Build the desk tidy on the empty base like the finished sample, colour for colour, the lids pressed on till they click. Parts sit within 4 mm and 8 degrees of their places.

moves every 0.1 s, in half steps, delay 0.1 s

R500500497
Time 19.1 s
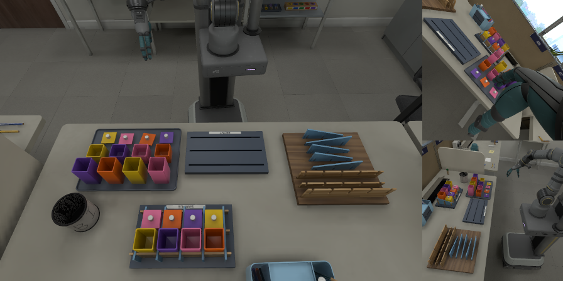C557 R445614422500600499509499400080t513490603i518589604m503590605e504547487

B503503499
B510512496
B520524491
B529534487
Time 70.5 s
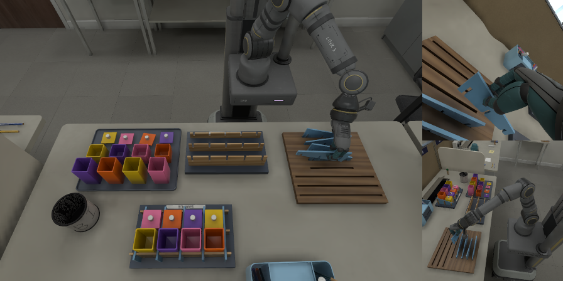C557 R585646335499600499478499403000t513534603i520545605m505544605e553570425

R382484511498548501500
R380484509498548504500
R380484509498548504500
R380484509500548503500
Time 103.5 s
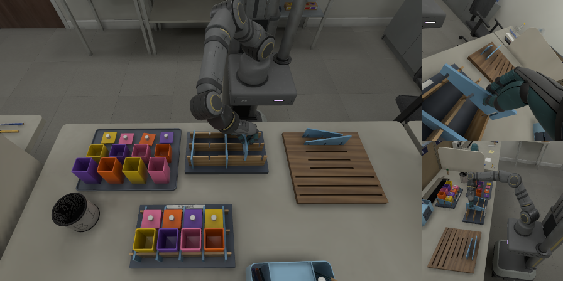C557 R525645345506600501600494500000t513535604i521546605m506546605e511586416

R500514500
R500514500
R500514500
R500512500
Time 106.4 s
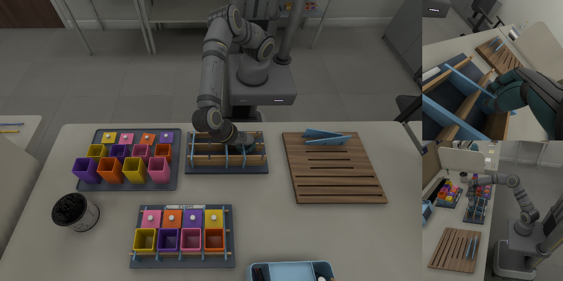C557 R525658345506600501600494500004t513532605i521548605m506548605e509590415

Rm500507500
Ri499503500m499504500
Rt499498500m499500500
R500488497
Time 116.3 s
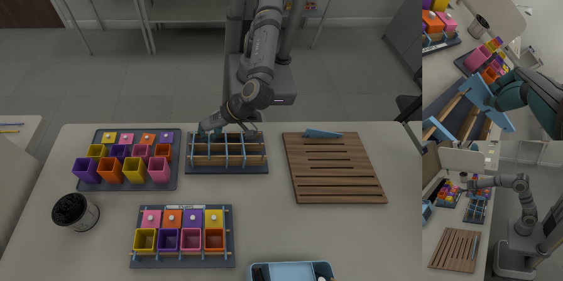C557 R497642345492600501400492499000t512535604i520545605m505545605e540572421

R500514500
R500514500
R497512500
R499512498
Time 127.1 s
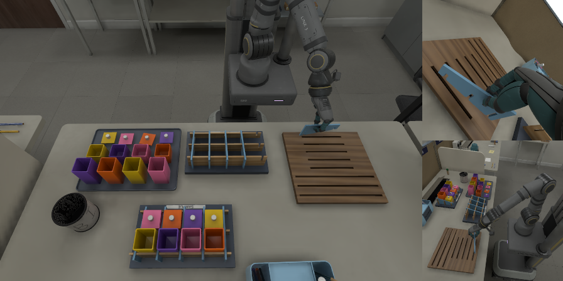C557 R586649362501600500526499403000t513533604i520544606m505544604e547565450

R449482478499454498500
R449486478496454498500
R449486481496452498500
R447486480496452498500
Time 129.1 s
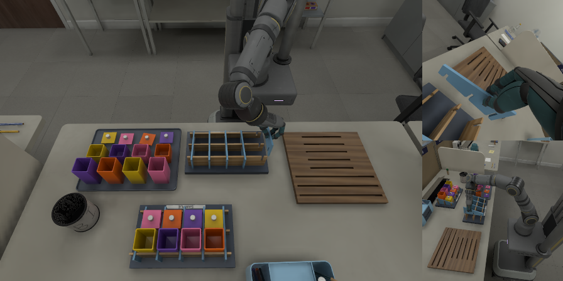C557 R541639346508600499600492500000t513533604i520544606m505544604e544578412

R485510495500496500500
R493508498
hold
hold
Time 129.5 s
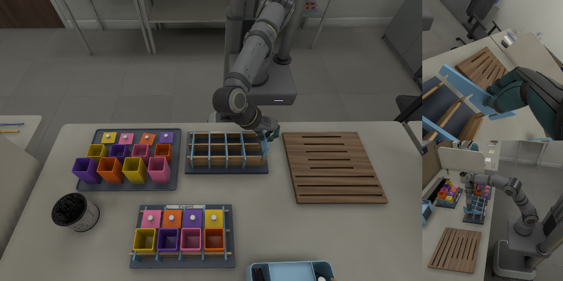C557 R539640345508600499600492502000t513533604i520544606m505544604e543579410

hold
R500500500
R500504500501500502500
R500508500503502503500
R500512500504502505500
R500512500
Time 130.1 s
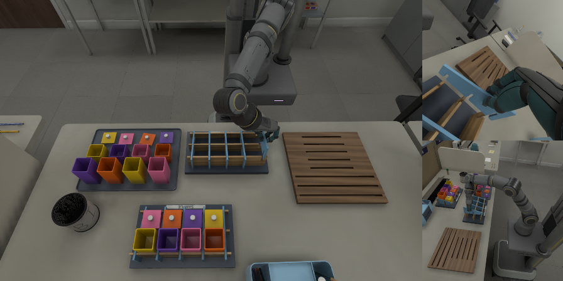C557 R539641345506600500600494501000t513533604i520544606m505544604e543579410

R500514500
R500514500
R500514500
R499514498
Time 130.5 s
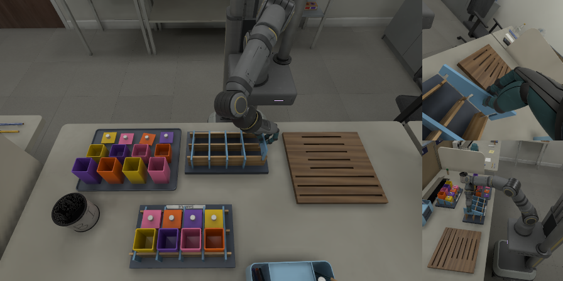C557 R539644345506600501600494500000t513533604i520544606m505544604e543580409

R499514498
R500514500
R500512500
R498512501
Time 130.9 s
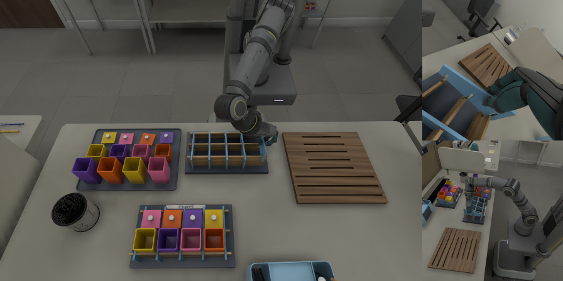C557 R539647345506600501600494500000t513533604i520544606m505544604e543581408

R498512501
R500514500
R500514500
R499514498
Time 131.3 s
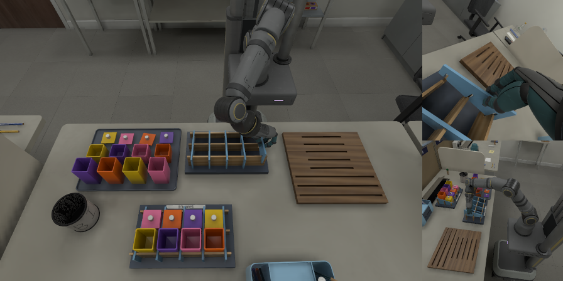C557 R539649345506600501600494500000t513533604i520544606m505544604e543581408

R499514498
R500514500
R500514500
R498512501
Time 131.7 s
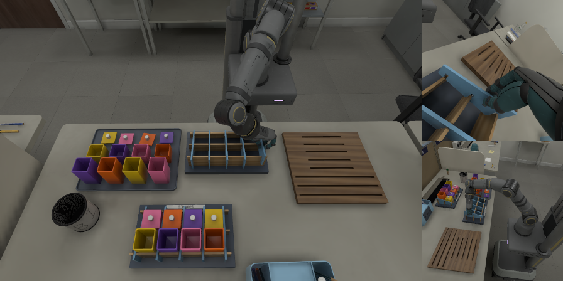C557 R539652345506600501600494501000t513533604i520544606m505544604e543582407

R498512501
R500512500
R499514498
R499514498
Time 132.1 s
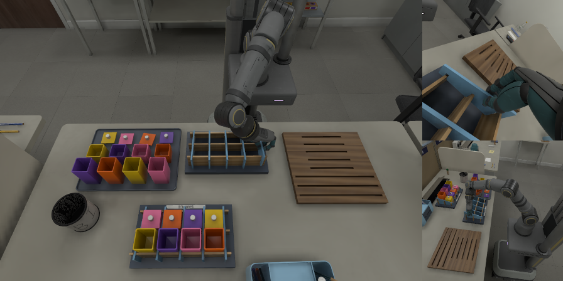C557 R539654345506600501600494500000t513533604i520544606m505544604e543582407

R497514500
R498514501
R498514501
R500514500
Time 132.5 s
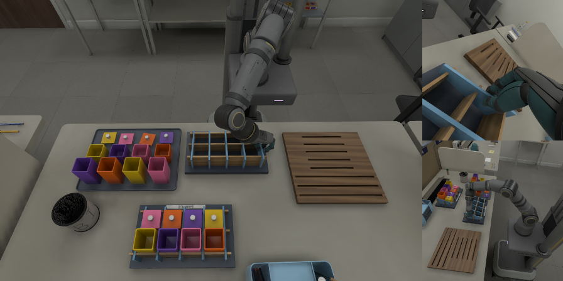C557 R539656345506600501600494500000t513533604i520544606m505544604e543583406

R499510498
R499506498
hold
hold
Rt503526488i496486494m499488494
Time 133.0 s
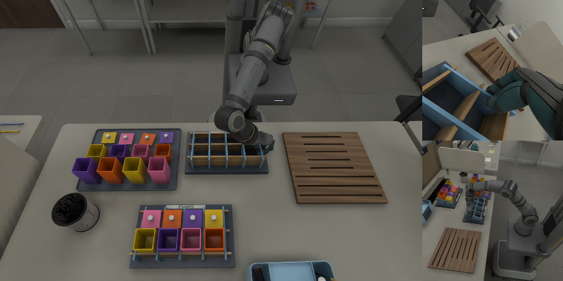C557 R539658345506600501600494500000t513533604i520544606m505544604e543583405

Rt500503499i500499499m500499499
Rt500499500i500501500m500501500
Rt500499500i500501500m500501500
Rt500499500i499501500m500501500
Rt500498500i499502500m500502500
Rt500493500i500509499m500508500
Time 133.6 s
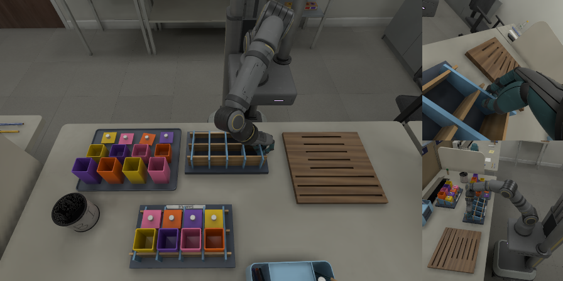C557 R539658345506600501600494500003t513531605i521547606m505547605e543583405

Ri500508499m500509500
Rt500496500i500505499m500505500
hold
R500488500m500499500
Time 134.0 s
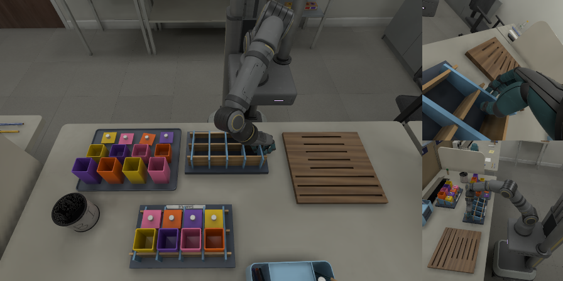C557 R539658345506600501600494500017t513525605i520554605m505555605e543583405

R500466500500500503500
R500440500
R500418500500500506500
R500414500498500507500
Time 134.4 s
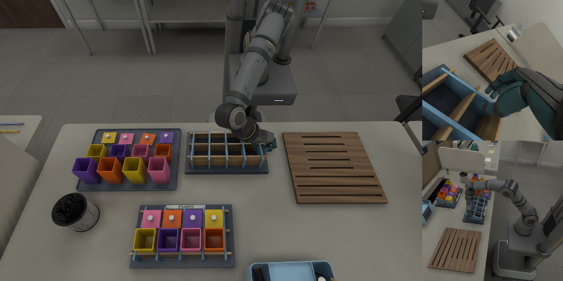C557 R539651345504600501600496500017t513525605i520554605m505554605e543581408

R500430500498500507500
R500454500
R500474500500500503500
hold
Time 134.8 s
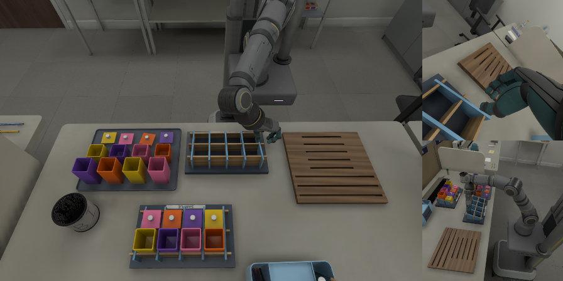C557 R539641345501600500600499500017t513525605i520554605m505554605e544578411

R500500500
hold
hold
hold
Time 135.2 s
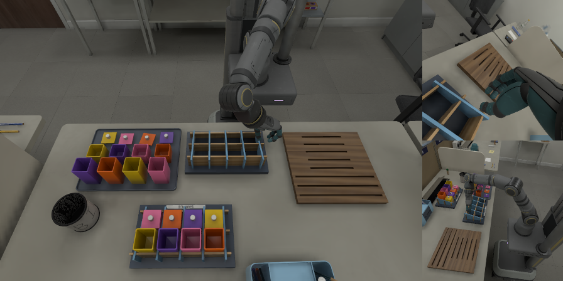C557 R539640345500600500600500500017t513525605i520554605m505554605e544578412

hold
B499498500
B497492500
B494483500
R496500501500500500500 B490474500
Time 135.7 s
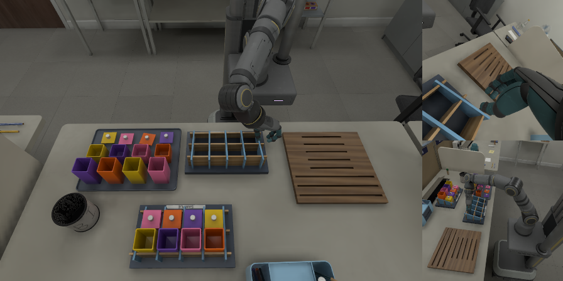C557 R538640345500600500600500500016t513525605i520554605m505554605e540578413

B486465500
B483457500
B481449500
B478444500
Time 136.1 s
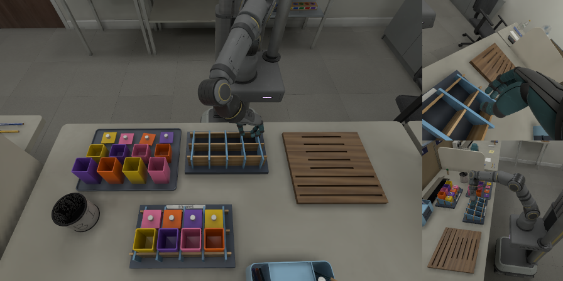C557 R524640351500600500600500500016t513525605i520554605m505554605e528578417

B476439500
B475436500
B475435500
B475435500
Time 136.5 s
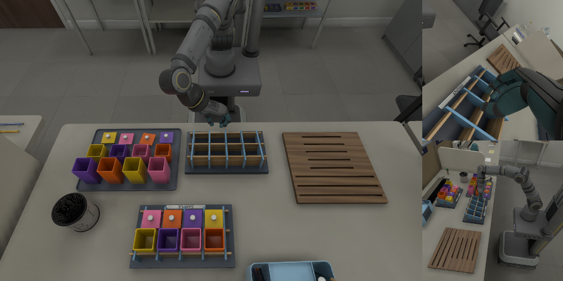C557 R495640362500600500600500500016t513525605i520554605m505554605e496578430

B476436501
B477438501
B478443500
B480448500
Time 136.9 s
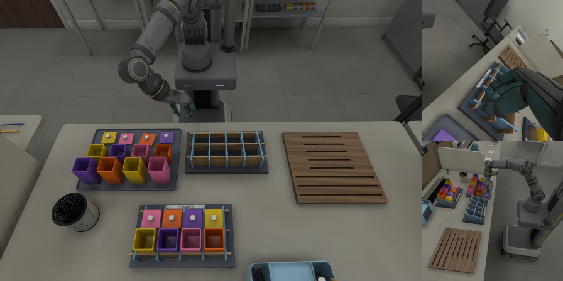C557 R469640372500600500600500501016t513525605i520554605m505554605e470578440

B482455500
B485462500
B489471500
B493480500
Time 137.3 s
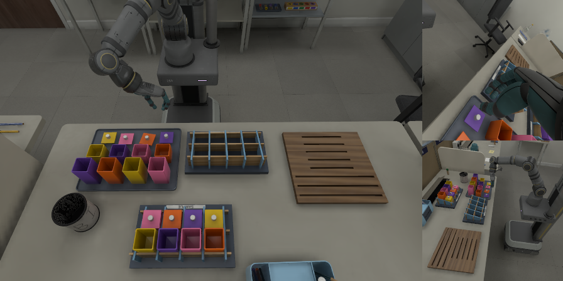C557 R450640379500600500600500500016t513525605i520554605m505554605e453578446

B496490500
hold
hold
hold
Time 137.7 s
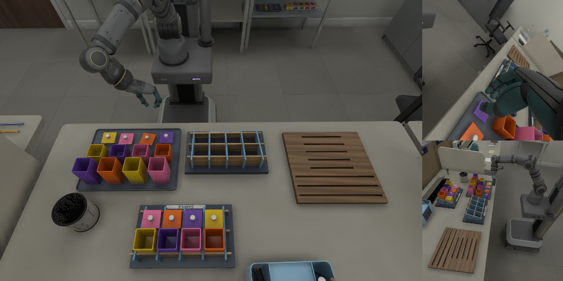C557 R446640381500600500600500501016t513525605i520554605m505554605e451578447

hold
hold
Rt500499500i500502501m500499500
Rt499491501i499511502m499492495
Rt499478502i497524502m499485480
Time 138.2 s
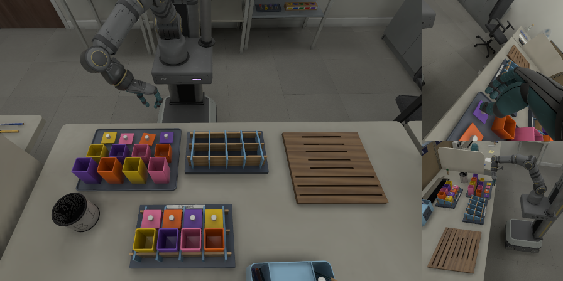C557 R447640381500600500600500501019t513523605i520557606m505551604e451578447

Rt500470499i495529498m500483468
Rt500474497i495523496m501493468
Ri496512496m501498481
Rt500492498i497507498m500499491
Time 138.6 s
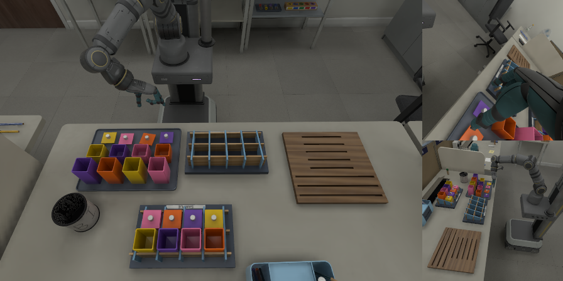C557 R447640381500600500600500501053t512494605i515583606m505536570e451578447

Rm500500495
hold
R496500498500504500500t501507501i500497501
R485502495500514500500t500512501i500490501
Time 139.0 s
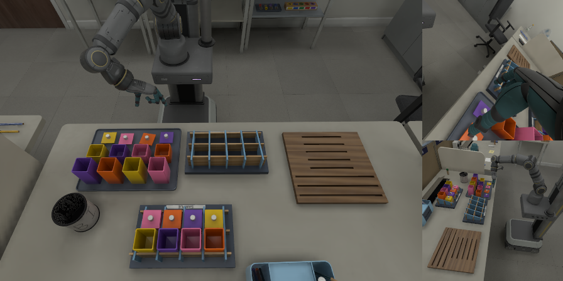C557 R447640381500600500600500500060t512490603i513589604m505537563e451578447

R468506491500530500500t500513501i500485501
R451510484500546500500t500512500i500487500
R439514479500558500500t500512500i500489500
R432516477500566500500t500513500i500488500
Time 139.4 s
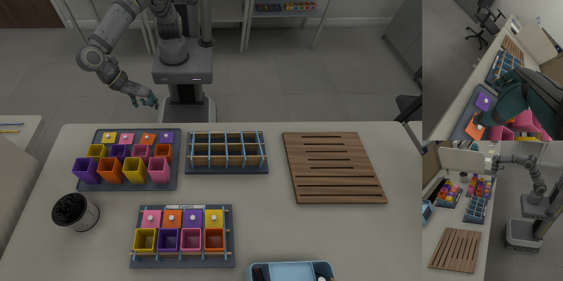C557 R439642378500600500597500477035t513507605i513571605m505537563e449578448

R429516477500568500500t500513500i500488500
R429514477500568500500t500510500i500490500
R429514477498566501500t501510498i501489498m500500499
R431514476498566501500t500499500i500498500m500500499
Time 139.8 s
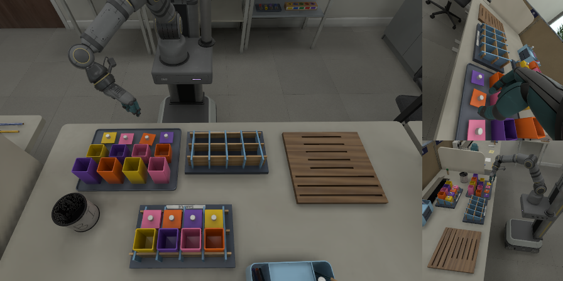C557 R427644374500600500580500440014t513520604i513558605m505537562e447577449

R432516477498566501500t500499500i500499500m500499500
R431516476500568500500t501514496i502486496m500500499e505502496
R431516479500568500500t500501500i500501500m500500501e506504492
R432516477500568500500t501510498i501491498m500500499
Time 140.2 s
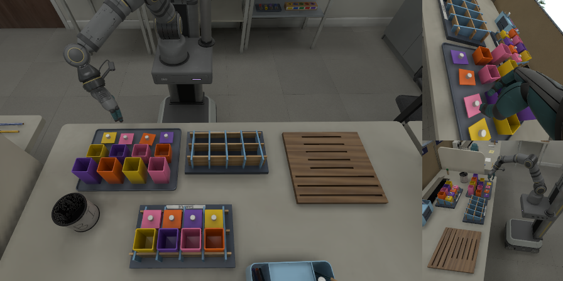C557 R417647371500600500553500416004t513526603i514550603m505536562e447577449

R432518477498566501500t499494502i498508502m500500501
R439522479498562501500
R450524483500554503500
R465524488501542502500
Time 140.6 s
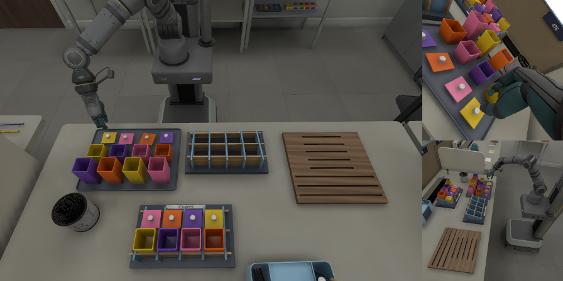C557 R405650367501600500517500401010t513523604i513556605m505536562e448578447

R478520493500530500500
R490514498t500499500i500501500
hold
hold
